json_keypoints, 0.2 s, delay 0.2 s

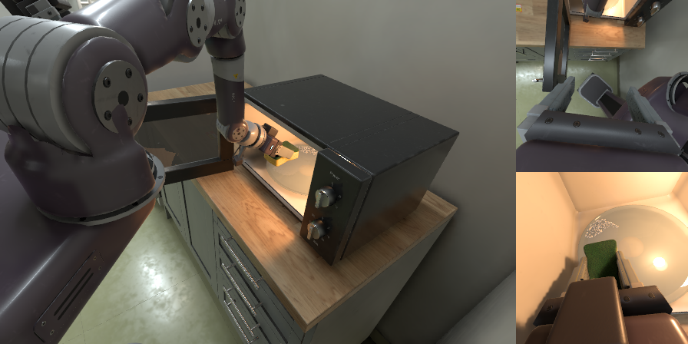R 581 -358 89, 59 -56 -58, -69 -73 0, 51. L 282 -25 401, 8 -43 -90, -83 -52 17, 94. Camera -142 -393 544, 79 12 -61, 19 -98 5
{"right": {"points": [509.9, -291.1, 158.1, 605.4, -332.6, 88.6, 556.7, -384.4, 88.9]}, "left": {"points": [272.0, 26.2, 508.6, 234.5, -54.9, 410.2, 329.7, 4.9, 390.8]}}

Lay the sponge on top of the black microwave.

{"right": {"points": [510.3, -296.4, 136.2, 605.1, -339.4, 67.1, 556.6, -389.7, 67.1]}, "left": {"points": [272.3, 26.0, 508.5, 234.7, -55.0, 410.1, 329.9, 4.7, 390.7]}}
